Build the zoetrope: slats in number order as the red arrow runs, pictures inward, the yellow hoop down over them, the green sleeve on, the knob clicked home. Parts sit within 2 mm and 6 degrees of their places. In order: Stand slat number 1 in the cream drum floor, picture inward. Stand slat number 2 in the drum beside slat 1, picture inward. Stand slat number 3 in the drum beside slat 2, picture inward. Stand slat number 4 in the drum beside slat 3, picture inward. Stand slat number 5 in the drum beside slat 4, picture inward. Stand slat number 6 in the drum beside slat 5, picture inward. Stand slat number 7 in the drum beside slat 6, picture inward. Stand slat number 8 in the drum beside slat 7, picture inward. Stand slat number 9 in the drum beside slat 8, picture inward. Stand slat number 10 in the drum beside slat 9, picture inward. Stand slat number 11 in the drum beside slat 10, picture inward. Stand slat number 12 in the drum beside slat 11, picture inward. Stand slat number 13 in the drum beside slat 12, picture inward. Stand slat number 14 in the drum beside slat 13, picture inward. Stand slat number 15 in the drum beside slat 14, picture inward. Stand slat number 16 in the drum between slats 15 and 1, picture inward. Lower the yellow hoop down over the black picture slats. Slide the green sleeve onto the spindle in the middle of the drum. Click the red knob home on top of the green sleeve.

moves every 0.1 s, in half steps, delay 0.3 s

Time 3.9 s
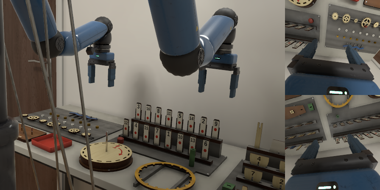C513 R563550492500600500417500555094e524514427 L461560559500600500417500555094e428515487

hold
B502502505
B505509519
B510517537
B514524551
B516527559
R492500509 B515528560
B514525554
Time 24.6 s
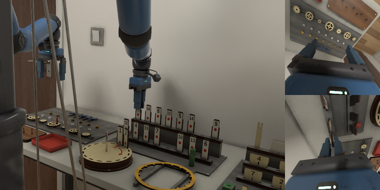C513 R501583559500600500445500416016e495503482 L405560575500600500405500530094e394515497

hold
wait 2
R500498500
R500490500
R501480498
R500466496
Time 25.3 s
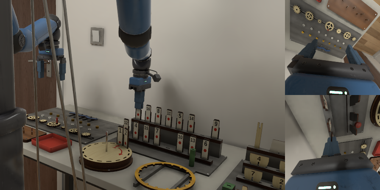C513 R501583559500600500446500416003e495503482 L405560575500600500405500530094e394515497

R499456488501504498500
R496450470500510500500
R494452449500518500500
R494464425500528500500
R490478404497534501500
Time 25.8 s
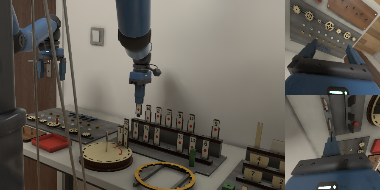C513 R500573556500600501443500418003e494508476 L405560575500600500405500530094e394515497

R488490388497540501500
R487498381498544499500
R486502378498544499500
R488502379499544502500
R488504388499540502500
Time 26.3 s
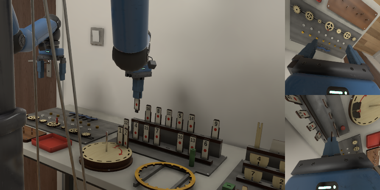C513 R498567529501600501419501442003e492521450 L405560575500600500405500530094e394515497

R490508404497536501500
R493522427497528501500
R494538449498518499500
R497554472500510500500
R498564490
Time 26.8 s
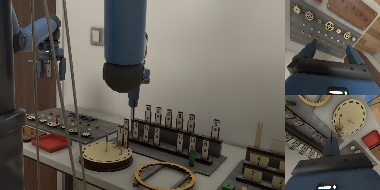C513 R495568503500600500404500471003e491526424 L405559575500600500405500530094e394515497

R497566501500502500500
R498558504
R501540503
R500524500
R500512500
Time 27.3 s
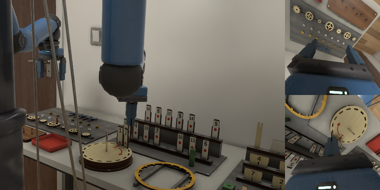C513 R494586499500600500402500478003e490526419 L405560575500600500405500530094e394515497

R500504500
R500500500
hold
hold
R500502500
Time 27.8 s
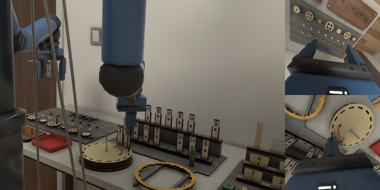C513 R494589499500600500402500478003e490526419 L405560575500600500405500530094e394515497

R499504502
R499506502
R500510500
R500514500
R500516500
R500510500
hold
